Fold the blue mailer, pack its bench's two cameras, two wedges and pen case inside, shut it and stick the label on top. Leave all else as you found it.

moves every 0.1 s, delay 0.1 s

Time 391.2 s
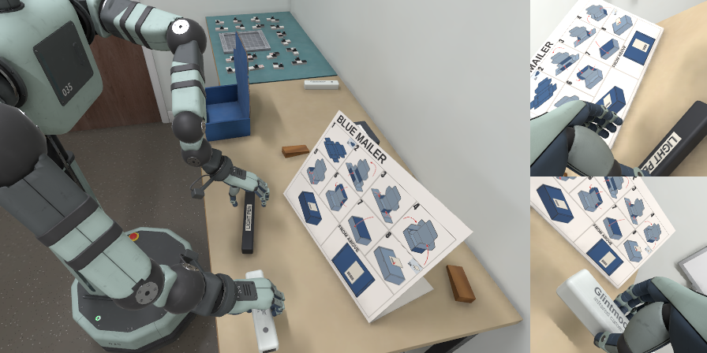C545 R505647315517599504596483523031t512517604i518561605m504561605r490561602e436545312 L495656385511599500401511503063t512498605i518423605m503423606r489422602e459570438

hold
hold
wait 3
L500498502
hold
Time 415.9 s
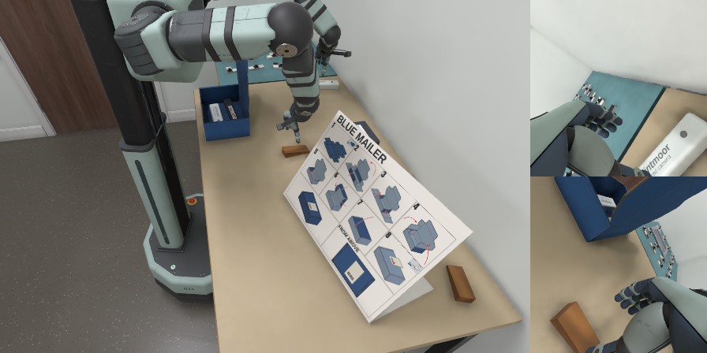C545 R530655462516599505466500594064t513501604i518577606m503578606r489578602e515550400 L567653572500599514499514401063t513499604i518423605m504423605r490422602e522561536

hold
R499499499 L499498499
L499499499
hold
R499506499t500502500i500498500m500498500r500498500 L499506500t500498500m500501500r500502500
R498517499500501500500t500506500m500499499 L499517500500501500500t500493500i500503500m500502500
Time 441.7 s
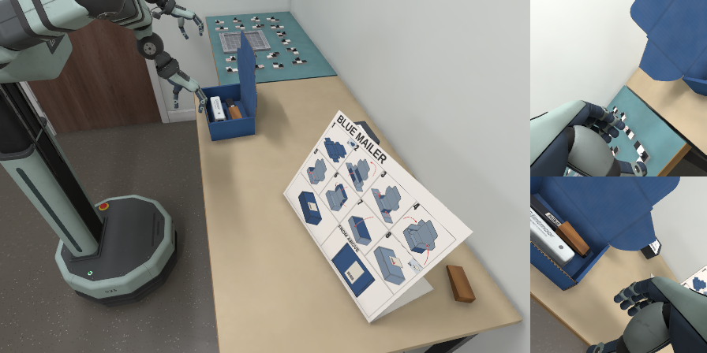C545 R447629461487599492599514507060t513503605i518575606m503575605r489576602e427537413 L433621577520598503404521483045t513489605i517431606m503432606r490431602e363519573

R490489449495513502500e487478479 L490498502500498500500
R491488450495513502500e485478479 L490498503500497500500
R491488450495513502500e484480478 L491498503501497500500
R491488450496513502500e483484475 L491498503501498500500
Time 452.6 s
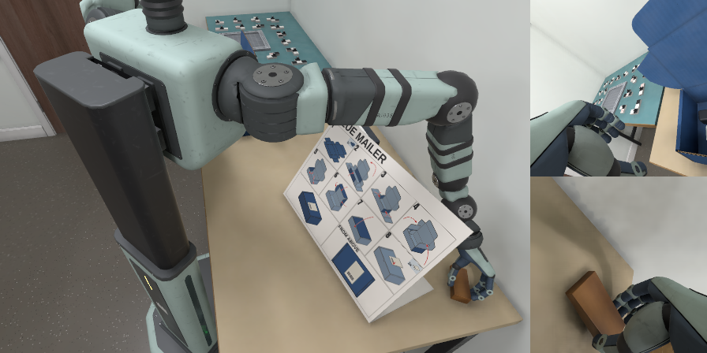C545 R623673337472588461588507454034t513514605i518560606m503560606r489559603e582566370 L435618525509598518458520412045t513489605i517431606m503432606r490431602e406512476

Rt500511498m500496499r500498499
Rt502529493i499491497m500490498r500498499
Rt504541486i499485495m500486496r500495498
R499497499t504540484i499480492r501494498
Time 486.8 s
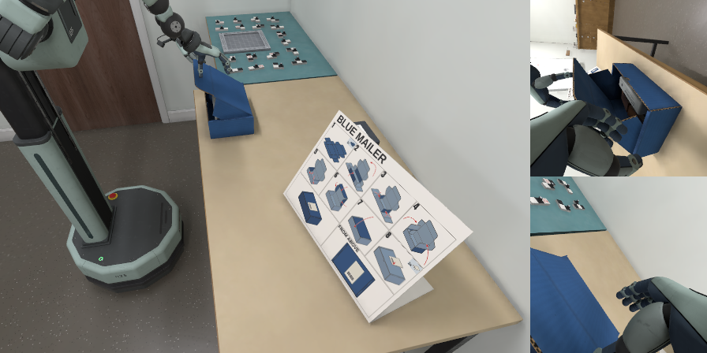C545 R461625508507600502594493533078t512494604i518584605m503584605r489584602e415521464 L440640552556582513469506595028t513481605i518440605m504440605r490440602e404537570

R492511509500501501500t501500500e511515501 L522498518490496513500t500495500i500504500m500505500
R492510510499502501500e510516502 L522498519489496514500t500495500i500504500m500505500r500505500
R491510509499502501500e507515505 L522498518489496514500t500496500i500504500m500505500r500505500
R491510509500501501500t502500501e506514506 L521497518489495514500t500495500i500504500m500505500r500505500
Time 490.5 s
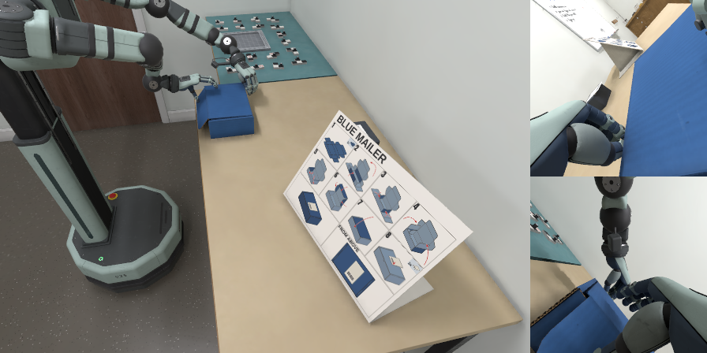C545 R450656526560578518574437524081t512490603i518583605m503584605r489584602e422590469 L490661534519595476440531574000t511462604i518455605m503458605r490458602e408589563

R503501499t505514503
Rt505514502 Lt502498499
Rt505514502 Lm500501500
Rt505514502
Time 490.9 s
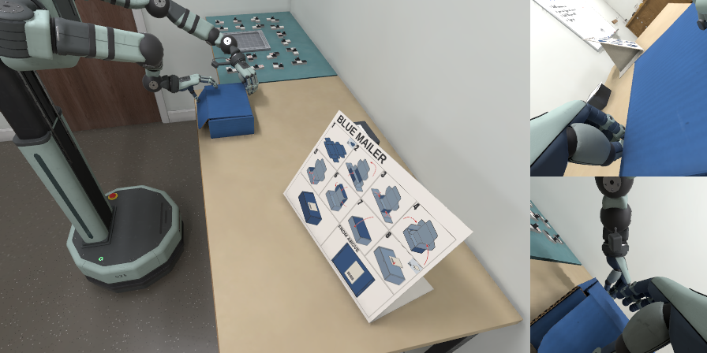C545 R449656526560578518574437524080t513492604i518583605m503584605r489584602e422590469 L490661534519595476440531574000t511462604i518455605m503458605r490458602e408589563

Rt504514502
Rt504515502
hold
hold
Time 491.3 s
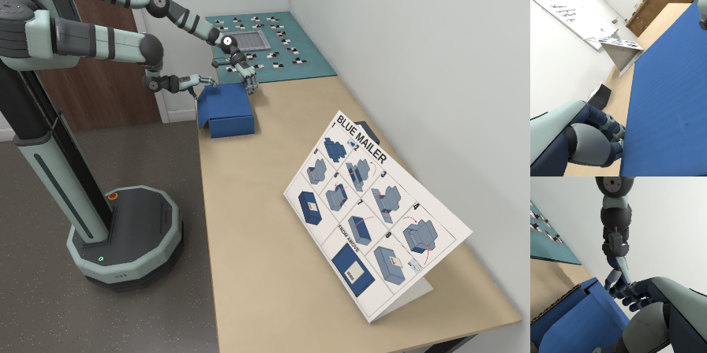C545 R449656526560578518574437524078t513493604i518583605m503584605r489584602e422590469 L490661534519595476440531574000t511462603i518455605m503457606r490458602e408589563

Rt504515503
hold
hold
Rt503515502
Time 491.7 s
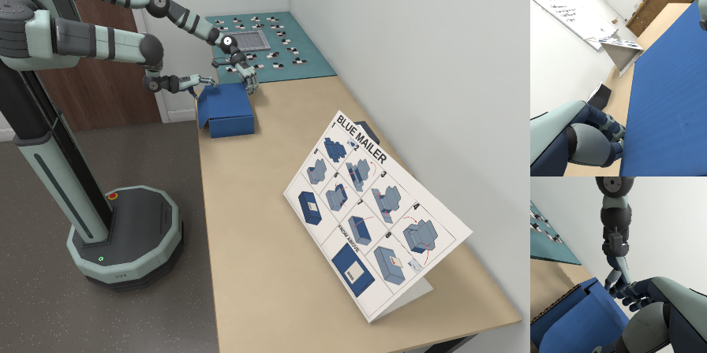C545 R449656526560578518574437524077t513494604i518583605m503584605r489584602e422590469 L490661534519595476440531574000t510462603i518455605m503457606r490458602e408589563

Rt503515502
hold
Rt503515502
Lt503499499
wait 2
Rt502515502
R495501498500500502500
R481504495498500508500e503510485
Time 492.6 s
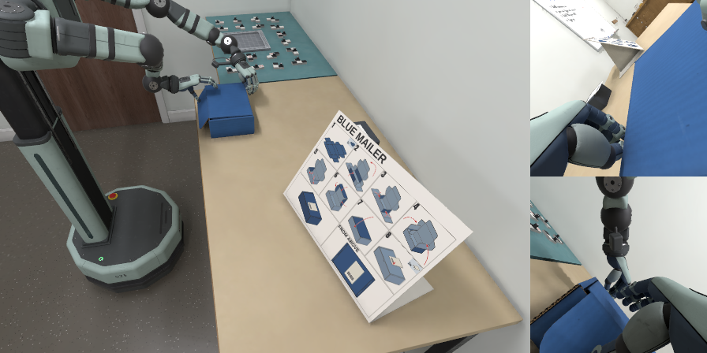C545 R449656526560578518574437523077t513495605i518583605m503584605r489584602e422590469 L490661534520595476440531574000t510462603i518455605m503457606r490458602e408589563

R471502494497500511500e502522475
R468496494498500509500t502504500e498528471
R476493495499500505500t501498500e497521478
Rt499491499
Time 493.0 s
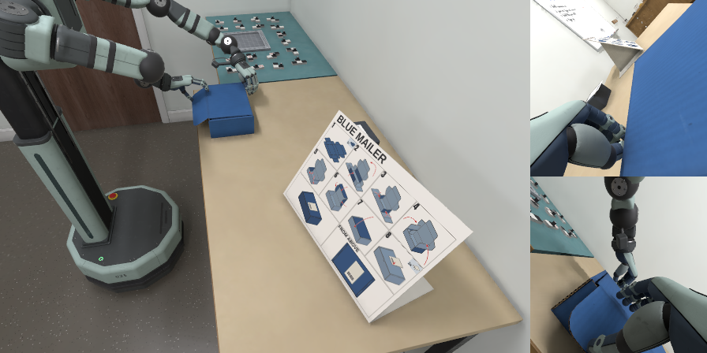C545 R438657524549586514582449526062t515509606i518583605m503584605r489584602e422602457 L490661534519595476440531574000t512463603i518456605m503458606r490458602e408589563

R503498500t498488499
R514498502t498489498
R519494503501500496500
R518490502502500493500 Lm501501499
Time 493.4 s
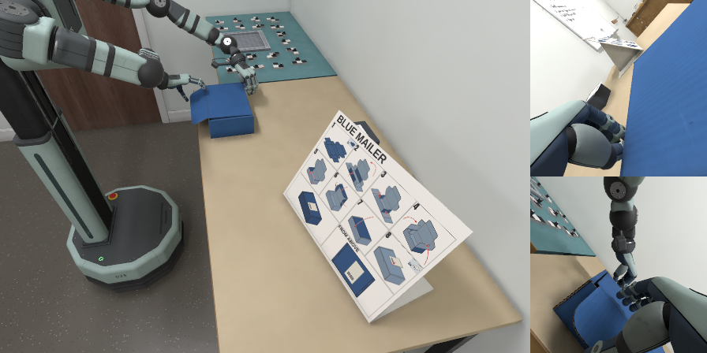C545 R439656524548586514582450526073t514498605i518583605m503584605r489584602e423599458 L490661534519595476440531574000t512463603i518456605m503458606r490458602e408589563

R516487501503500492500t499499500 Lm501502499
R515485501503500491500
R516486501503500491500
R517488502502500493500
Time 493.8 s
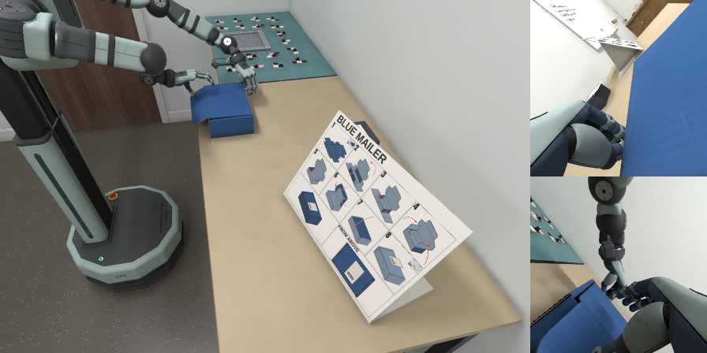C545 R447651526558580517576439524077t513494604i518583605m503584605r489584602e426592461 L490661534519595476440531574000t512463603i518456605m504458605r490458602e408589563

R518491502501500496500
R519495502501500497500t500502500
R515498502t500503500
R508500500t500507501
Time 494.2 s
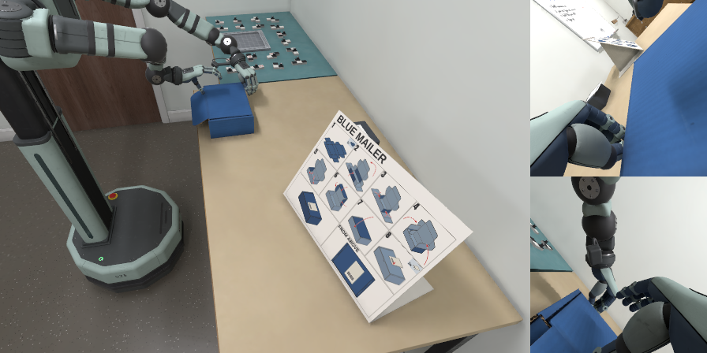C545 R455646528564575520571433522081t512490603i518583605m503584605r489584602e427584465 L490661534519595476440531574000t512463603i518456605m504458605r490458602e408589563

R505502498t500511503 Lm500501499
Rt500512503
Rt500513503
R494501497t500515503
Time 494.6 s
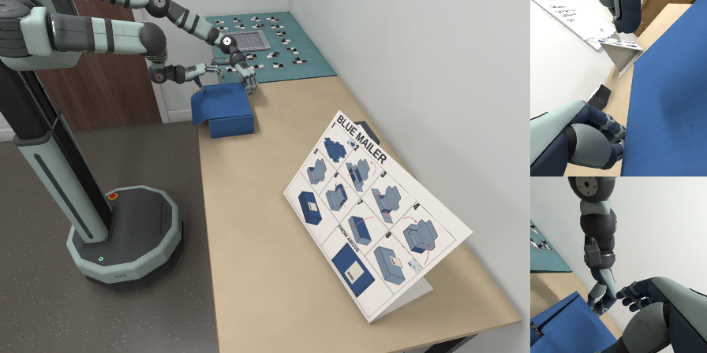C545 R457646528563575520572434523081t513488602i518583605m503584605r489584602e427582466 L489661534519595476440531574000t512463603i518456605m504458605r490458602e408589563

R482499495t500516503
R472498494t500508501
R469498493501500499500t500497500
R469501493t500493499
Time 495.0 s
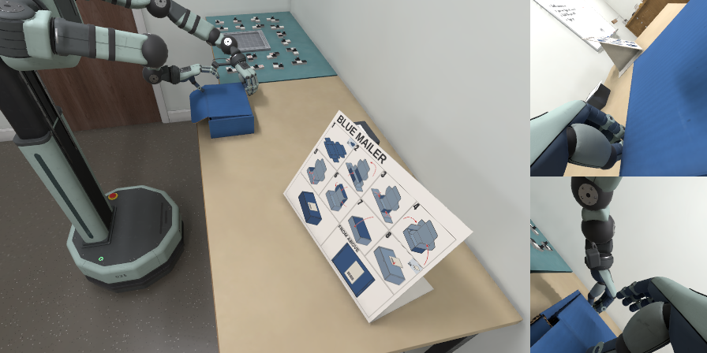C545 R451646527564575519571434522069t513502605i518583605m503584605r489584602e427590461 L490662534519595476440531574000t512463603i518456605m504458605r490458602e408589563

R469504494
R470506494
R471506494
R479504495t500499500
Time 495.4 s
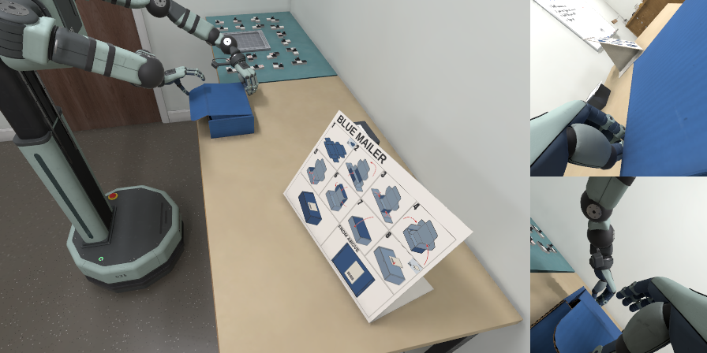C545 R438647524564574519571433522075t512496605i518583605m503584605r489584602e423601457 L490661534519595476440531574000t512463603i518456605m504458605r490458602e408589563

R490502497
hold
hold
hold
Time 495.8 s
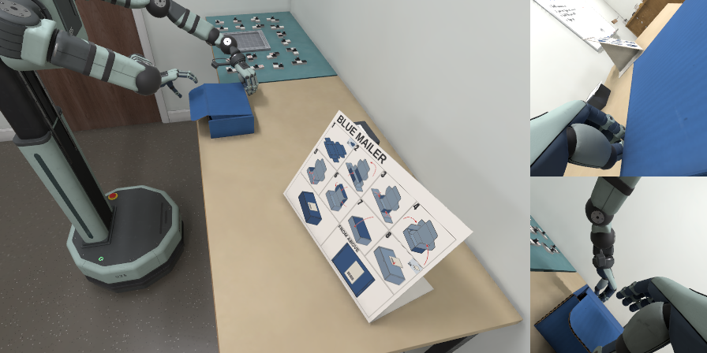C545 R433649523564574519571433522077t512495604i518583605m503584605r489584602e420605456 L490661534519595476440531574000t512463603i518456605m504458605r490458602e408589563

R500500499i500501500r500501500
R504504500501500498500t500496500i500504500m500504500r500504500
R508508501501500497500t500495499i500505499m500506500r500506500
R512507502501500497500i500504499
R514504502
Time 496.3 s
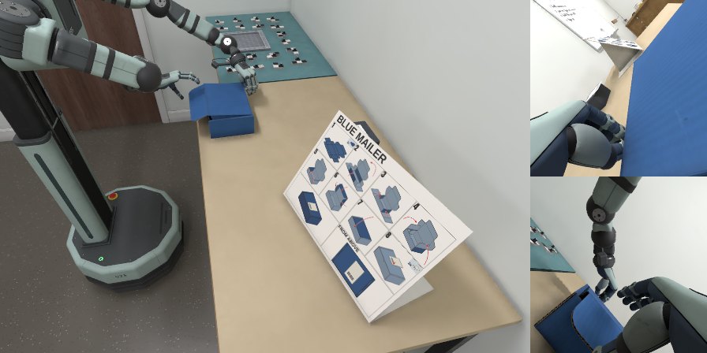C545 R435651523566573520569431521081t512492604i518587605m503587606r489588603e421603458 L490661534519595476440531574000t512463603i518456605m504458605r490458602e408589563

R514501501500500500500
R513500501
R514497502500500499500
R514495502501500497500
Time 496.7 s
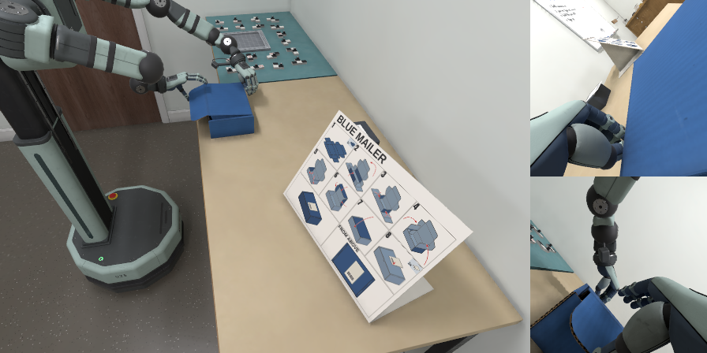C545 R441652525567572520569430521081t512489603i518589604m503590605r489590602e422598461 L490661534519595476440531574000t512463603i518456605m504458605r490458602e408589563

R515494501
R515494501500500498500 Lt502497500
R515493501t500506502
R514492501t500508503
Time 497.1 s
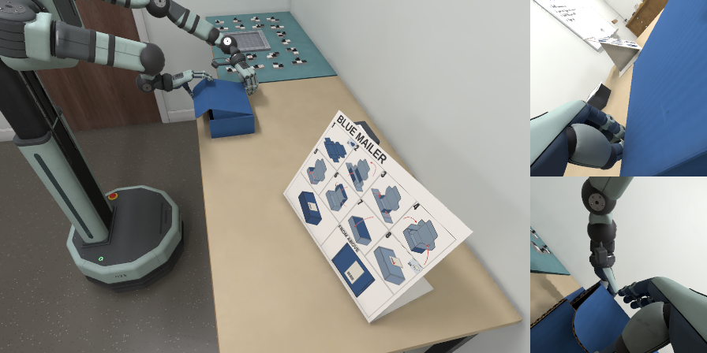C545 R447650526568570521567429521081t513485601i518589604m503590605r489590602e424594463 L490661534519595476440531574000t511463603i518456605m504458605r490458602e408589563

R509495500
Rt500509503
hold
Rt500508503
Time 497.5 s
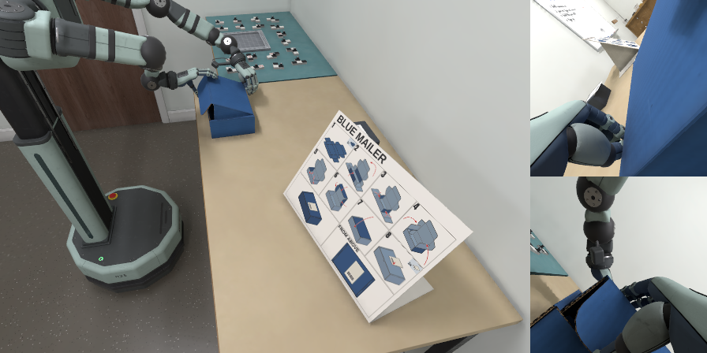C545 R450649527568570521567428521081t513487603i518589604m503590605r489590602e425590464 L490661535519595476440531574000t512463604i518456605m504458605r490458602e408589563

hold
hold
hold
hold
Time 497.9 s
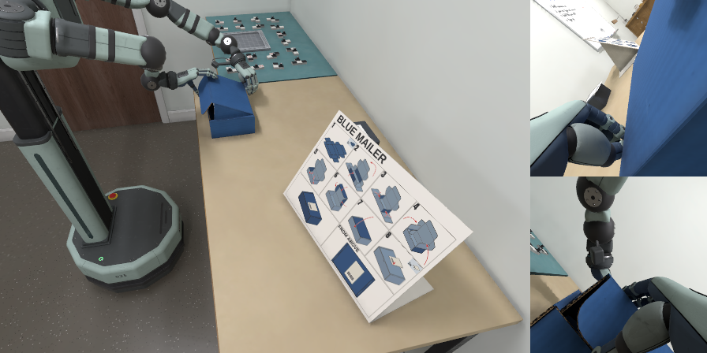C545 R450649527568570521567428521081t513491604i518589604m503590605r489590602e425590464 L490661535519595476440531574000t512463604i518456605m504458605r490458602e408589563

R505495500500501500500t500504501 Lt502498499
R509491500500501501500t500503501
R512492501500500502500
R514496501499500502500t500503501
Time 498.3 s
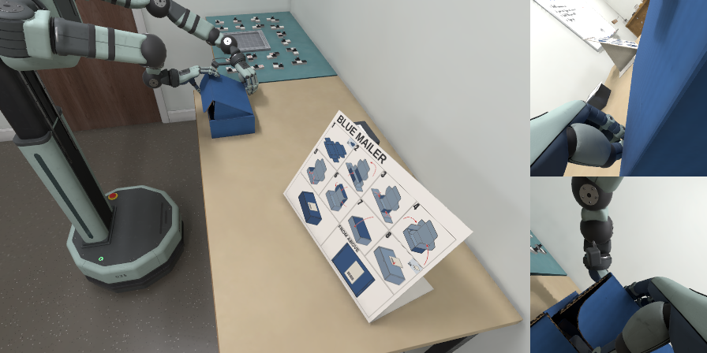C545 R453647527567571520568430521081t513491604i518589604m503590605r489590602e425589464 L490661534519595476440531574000t512463603i518456605m504458605r490458602e408589563

R515497501499500502500t500503501
R514497501
R508498500t499503501
R502499499500500500500
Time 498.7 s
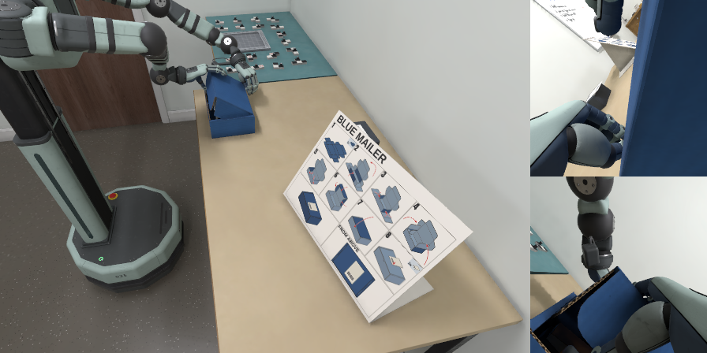C545 R459646528565573520570432522081t513490603i518589604m503590605r489590602e426582466 L490661534519595476440531574000t512463603i518456605m504458605r490458602e408589563

hold
hold
R501501498499500504500t499502501i500495501m500496500r500496500
R501503498497500509500t499501500m500495500r500495500
R501503498496501510500
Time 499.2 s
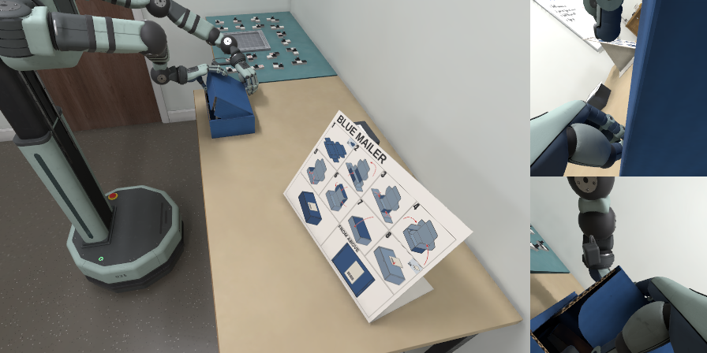C545 R459647528562576519573435523081t513490604i518586605m503588605r489588603e427580466 L490661534519595476440531574000t512463603i518456605m504458605r490458602e408589563

R501504499497500510500t499502501m500501500r500495500
R501504499497500510500t500508502i500496501m500501500
R500503499497500511500t500506502i500499501m500498500r500499500
R500504499497500511500t500509502i500494501m500498500
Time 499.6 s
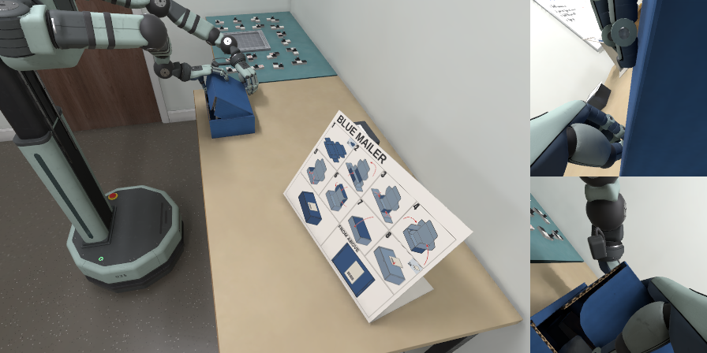C545 R460648528551585515581447525081t513490604i518586605m503587605r489584602e428577466 L490661534519595476440531574000t512463603i518456605m504458605r490458602e408589563

R501505499496500511500t500509502i500491502m500497500r500498500
R502504499496500511500
R501505499497500511500
R501504499498500507500
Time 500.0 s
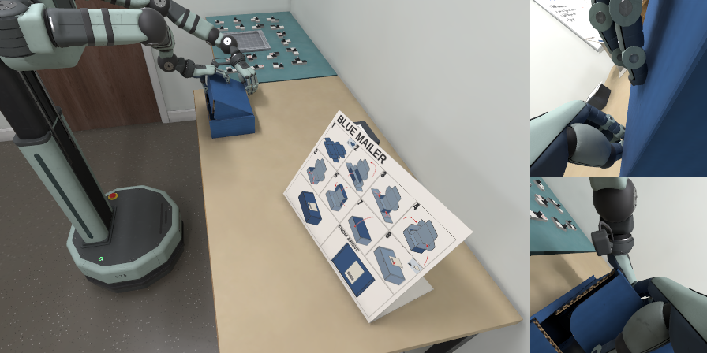C545 R460650529537592511588461527079t513494604i518585605m503586605r489583602e429573465 L490661534519595476440531574000t512463603i518456605m504458605r490458602e408589563

R500501499499500503500t499505501i500496501r500499500
Rt499506501
hold
R500501499499500502500r500499500
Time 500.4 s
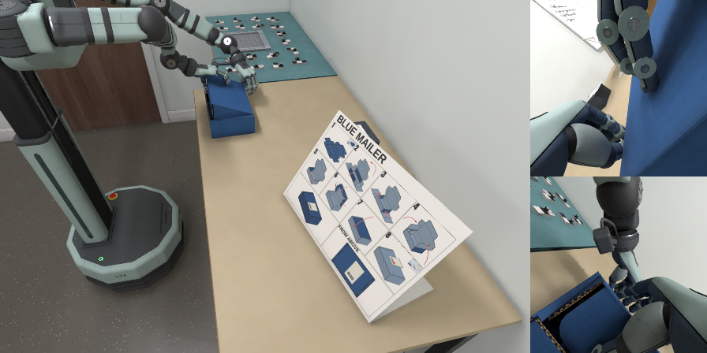C545 R460651529532594510590467528077t513495605i518583606m503584605r489582602e429572465 L490661534519595476440531574000t512463603i518456605m504458605r490458602e408589563

R500503499498500505500
R499504499497500509500r500499500
R497505498496500511500r500499500
R496504498496500511500
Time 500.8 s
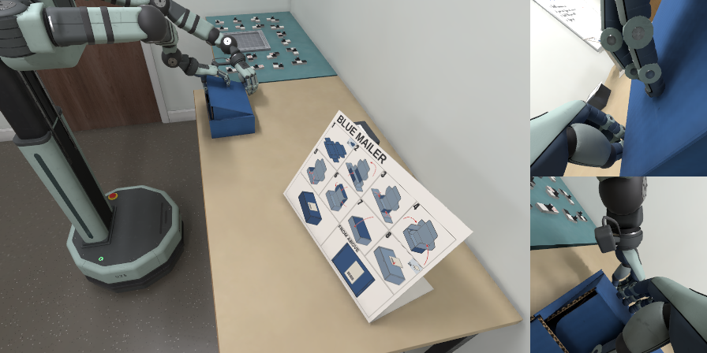C545 R459651529526596508592473528076t513495605i518583606m503584605r489581602e430571464 L490661534519595476440531574000t512463603i518456605m504458605r490458602e408589563

R497503498498500508500r500499500
Rt500507502i500495501r500499500
Rt500508502 L498499498
Ri500494501r500499500
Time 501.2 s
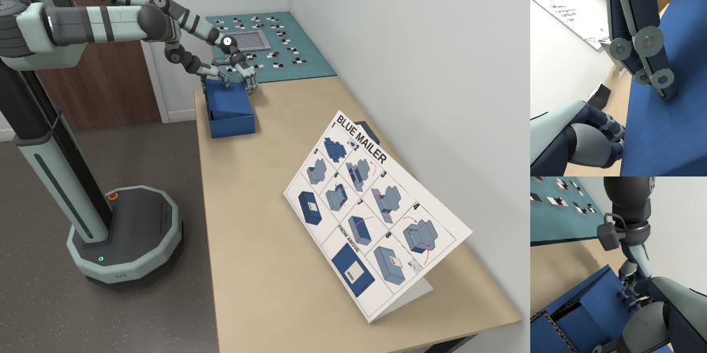C545 R458652528516599505594483529078t513495605i518584605m503586605r489580602e430570464 L490661534519595476440531574000t512463603i518456605m504458605r490458602e408589563

R499502499499500502500t500513502i500492502m500496501r500498500
R494503498498500505500t500514502i500491502
R488504496497500508500t500515502i500490502m500494501r500499500
R484505496497500509500t500513501i500488502
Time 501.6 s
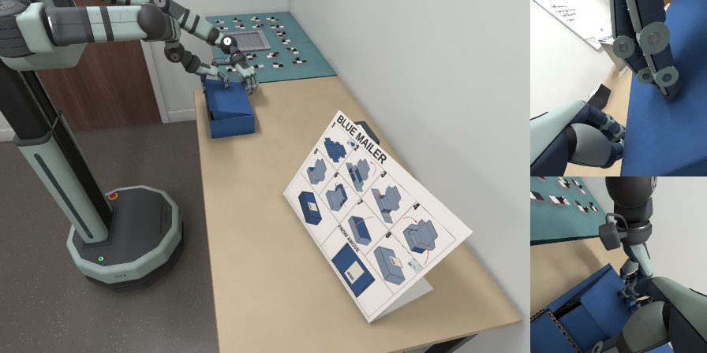C545 R457652528513599504595487529074t513500606i518585605m503588605r489579602e430570464 L490661534519595476440531574000t512463603i518456605m504458605r490458602e408589563

R483504496498500508500t500510500i500490501
R482504496498500507500t500505500i500494501r500504500
R484504495498500505500t500485498i500507499m500501500r500506500
R486507496499500503500i500509498m501502499
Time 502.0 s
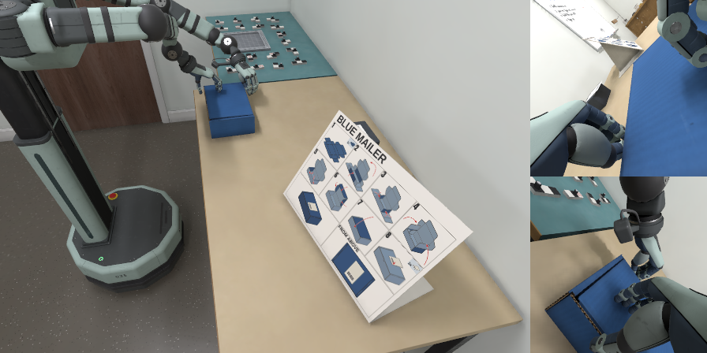C545 R450654527503600501596497529056t513512607i517577607m503582606r489580602e430571464 L490661534519595476440531574000t512463603i518456605m504458605r490458602e408589563

R490507497i500509498
Ri500503499
Ri500499500
R499499499500500500500m500496501
Rm500495501
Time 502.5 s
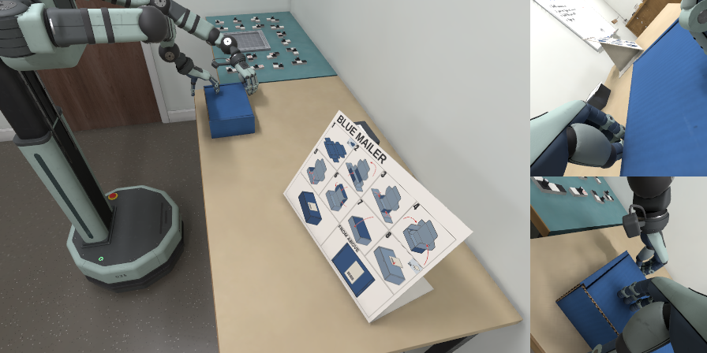C545 R447655526502600500596498529078t513496605i518585605m503587604r489584602e430572464 L490661534519595476440531574000t512463603i518456605m504458605r490458602e408589563

Rm500496501
Rm500497501
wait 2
R497502498
R495505498500500502500 L497498499
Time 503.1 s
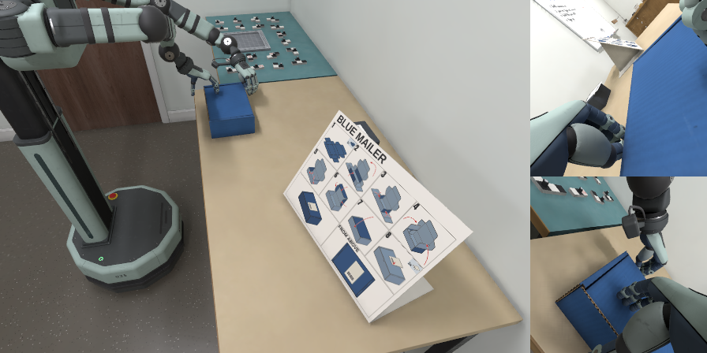C545 R448655526502600500596498529076t513495605i517584605m503584605r489584602e430571464 L490661534519595476440531574000t512463603i518456605m504458605r490458602e408589563

R494506498m500497501 L496498499
R495506498
Rm501494502
Rm501493502
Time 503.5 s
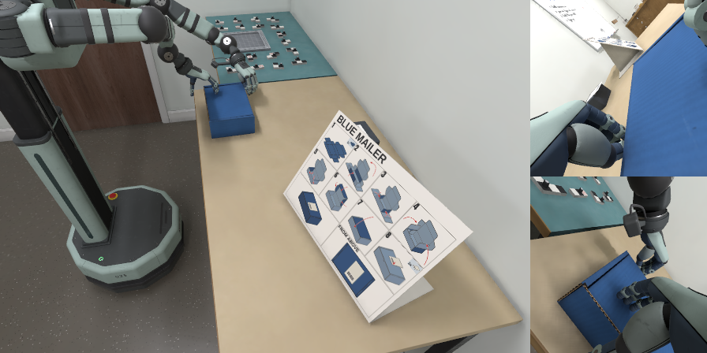C545 R447655526502600501596498529078t513495605i517584605m503587605r489584602e430572464 L489661534519595476440531574000t512463603i518456605m504458605r490458602e408588563

Rm501492502
hold
Rm501491502
R496506499499499503500e501512494
R495505500m501491502e501528487
Rm501490502e499536484
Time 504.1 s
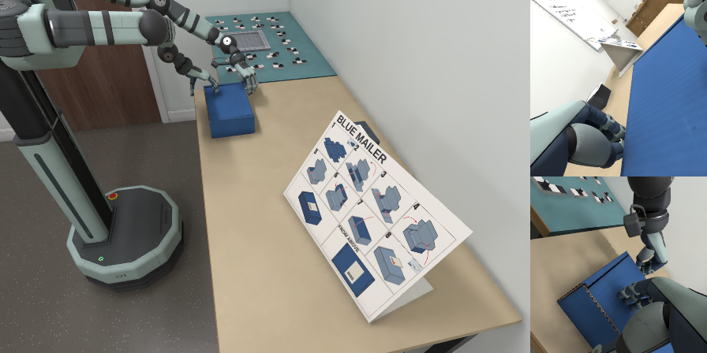C545 R447655526503600501596497529077t513495605i517584605m503586605r489584602e430573464 L489661534519595476440531574000t512463603i518456605m504458605r490458602e408588563

R496506500e496538485
R495505500500499503500m502490501e493537486
R495505500m503490501e491537486
R495505501e488536489
